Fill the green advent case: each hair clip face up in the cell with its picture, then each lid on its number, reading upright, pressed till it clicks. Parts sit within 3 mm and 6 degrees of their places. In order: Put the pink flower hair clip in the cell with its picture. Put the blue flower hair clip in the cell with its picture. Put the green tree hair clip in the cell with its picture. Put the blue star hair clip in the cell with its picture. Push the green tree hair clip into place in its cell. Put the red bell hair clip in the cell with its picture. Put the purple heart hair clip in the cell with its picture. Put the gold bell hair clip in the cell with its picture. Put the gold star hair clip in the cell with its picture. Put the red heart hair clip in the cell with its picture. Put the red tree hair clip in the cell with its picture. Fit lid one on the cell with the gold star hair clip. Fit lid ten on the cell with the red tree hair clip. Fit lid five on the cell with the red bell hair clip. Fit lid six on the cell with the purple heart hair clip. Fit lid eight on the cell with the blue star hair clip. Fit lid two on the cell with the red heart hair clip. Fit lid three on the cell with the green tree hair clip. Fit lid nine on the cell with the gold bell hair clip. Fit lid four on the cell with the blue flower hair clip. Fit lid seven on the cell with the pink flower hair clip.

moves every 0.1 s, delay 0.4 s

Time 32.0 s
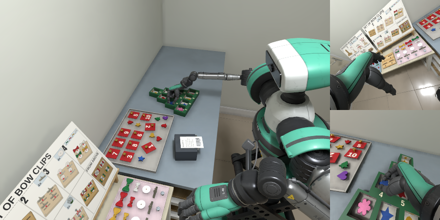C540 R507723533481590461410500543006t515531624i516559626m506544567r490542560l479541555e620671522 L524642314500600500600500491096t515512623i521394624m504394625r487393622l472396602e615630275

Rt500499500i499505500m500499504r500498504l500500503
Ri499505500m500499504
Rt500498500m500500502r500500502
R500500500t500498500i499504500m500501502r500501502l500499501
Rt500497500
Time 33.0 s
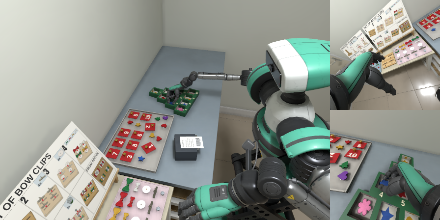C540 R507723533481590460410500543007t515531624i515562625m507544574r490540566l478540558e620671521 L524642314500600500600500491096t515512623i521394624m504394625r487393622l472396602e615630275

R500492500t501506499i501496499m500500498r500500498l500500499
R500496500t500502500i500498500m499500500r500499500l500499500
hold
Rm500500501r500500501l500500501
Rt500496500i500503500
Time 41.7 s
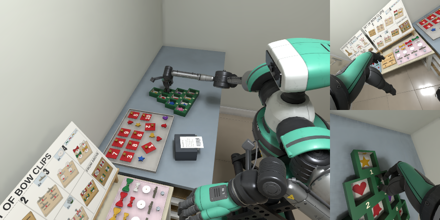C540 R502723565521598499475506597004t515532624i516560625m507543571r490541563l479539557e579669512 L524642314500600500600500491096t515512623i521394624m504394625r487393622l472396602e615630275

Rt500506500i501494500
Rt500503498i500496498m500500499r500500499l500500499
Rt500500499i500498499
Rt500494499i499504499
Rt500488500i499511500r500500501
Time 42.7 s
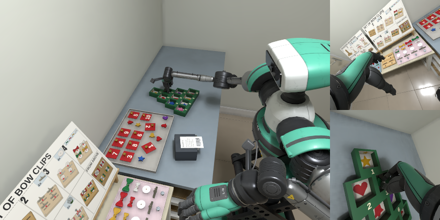C540 R502724565520598499475506597000t515536624i516557625m507543574r490540565l479539559e579669512 L524642314500600500600500491096t515512623i521394624m504394625r487393622l472396602e615630275

R500499500i499502500
R500497500
R500496500t500499501
R501494501
R501493500
R500492500
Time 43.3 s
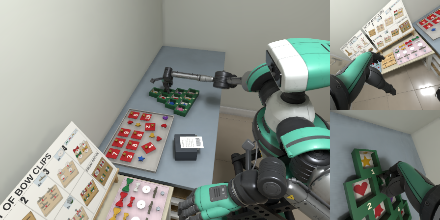C540 R501724565520598499475506597014t515526624i515567625m507543575r490540566l478539560e579669512 L524642314500600500600500491096t515512623i521394624m504394625r487393622l472396602e615630275

R500493500
R500495500
hold
hold
R500495500t500502500i501498500
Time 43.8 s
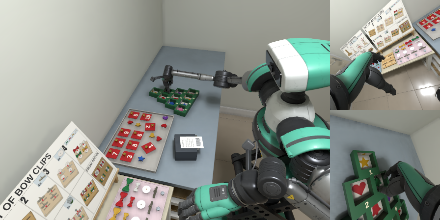C540 R502721565520598500475506597015t515525625i515568625m507543575r490540566l478539560e579668513 L524642314500600500600500491096t515512623i521394624m504394625r487393622l472396602e615630275

R499490498
R497483491500497501500i500498500
R496479481500494501500
R493481467500491501500
R489487455500489502500
R487492448499488502500
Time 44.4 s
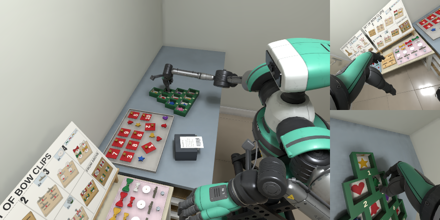C540 R501718565520598499475506597013t515527625i515567626m507543575r490540566l478539560e579668513 L524642314500600500600500491096t515512623i521394624m504394625r487393622l472396602e615630275

R487495446499488502500
R487498445499488502500e500507496
R487500445499487502500
R487500446498487502500
R487500446498488502500
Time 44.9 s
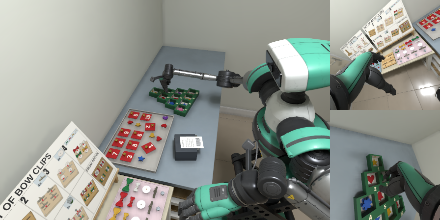C540 R497710546517599503459504591012t515527625i515566626m507543575r490540566l478539560e584670515 L524642314500600500600500491096t515512623i521394624m504394625r487393622l472396602e615630275

R487500446499488502500
R486500446499488502500
R487500445498488502500
R487500445498488502500e487505485
R487500446499488502500e486504485
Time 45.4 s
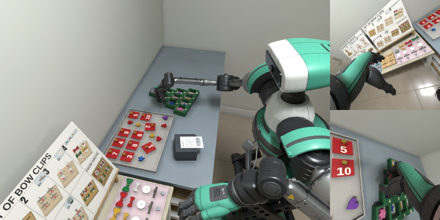C540 R491710518512599505440504580012t515527625i515566626m507543575r490540566l478539560e583674511 L524642314500600500600500491096t515512623i521394624m504394625r487393622l472396602e615630275

R487500446499488502500
R487500446498487502500
R487499446498487502500
R487500446498488501500
R487501446498488501500
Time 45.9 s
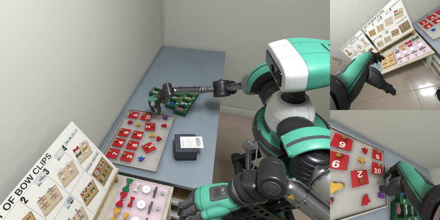C540 R484710490508600506424502565012t515527625i515566626m507543575r490540566l478539560e576678503 L524642314500600500600500491096t515512623i521394624m504394625r487393622l472396602e615629275

R487500446498488502500
R488500446498488502500e484499477
R488501446498488502500
R487503447498488502500
R488505448497488501500
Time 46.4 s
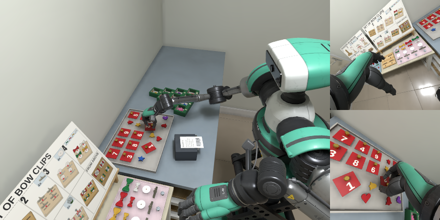C540 R477710461504600504411502546012t515527625i515566626m507543575r490540566l478539560e568681491 L524642314500600500600500491096t515512623i521394624m504394625r487393622l472396602e615630275

R489508452498488501500
R491512462498490501500
R494516473498493501500
R497515486498496501500
R499512496499498501500
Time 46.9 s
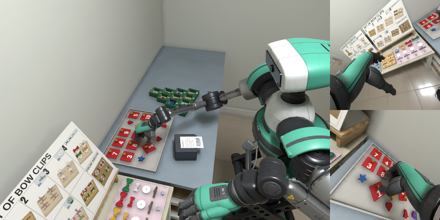C540 R470711433501600501403501526012t515527625i515566626m507543575r490540566l478539560e560680477 L524642314500600500600500491096t515512623i521394624m504394625r487393622l472396602e615630275

hold
R501502501
hold
hold
R500505500500499500500
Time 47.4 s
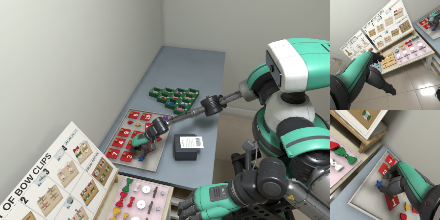C540 R467718420500600499401500515012t515527625i515566626m507543575r490540566l478539560e558681470 L524642314500600500600500491096t515512623i521394624m504394625r487393622l472396602e615630275

R500511500
R501514500500498501500
R501512500
R501510501500499501500
R500507500
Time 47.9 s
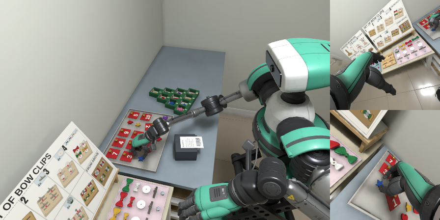C540 R467719420500600499401500514012t515527625i515566626m507543575r490540566l478539560e559682470 L524642314500600500600500491096t515512623i521394624m504394625r487393622l472396602e615630275

R500504500
R500502500
hold
hold
hold
